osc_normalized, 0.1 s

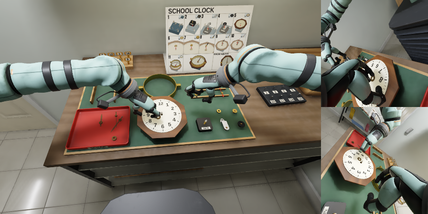R 447 -169 133, 0 0 -100, 50 87 0, 18, tips 14 19 90, 14 61 91, 5 36 62. L 418 14 89, 0 0 -100, 30 95 0, 18, tips 14 -18 91, 14 -60 92, 5 -36 62. Base. Head -5 46. Camera 148 -8 521, 58 -6 -81, -8 -100 1

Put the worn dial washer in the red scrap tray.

[0.000, 0.000, 0.000, 0.000, 0.000, 0.000, 0.56, 0.000, 0.000, 0.000, 0.000, 0.000, 0.000, 0.000, 0.000, 0.000, 0.010, -0.051, -0.001, 0.001, 0.004, -0.063, 0.57, 0.000, 0.000, 0.000, 0.000, 0.000, 0.000, 0.000, 0.000, 0.000, 0.000, 0.000, 0.000, 0.000, 0.000]
